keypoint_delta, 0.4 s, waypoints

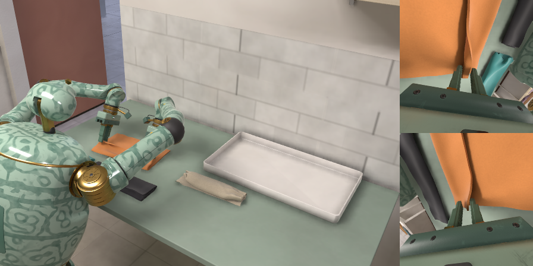R -176 934 1419, -25 87 -43, 42 50 76, 18. L -402 934 1538, -24 87 -43, -42 -49 -76, 21. Base. Camera 972, 1 50 87, 100 -2 0

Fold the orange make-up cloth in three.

R513471520514522523531518553 L510471522514522525529515550
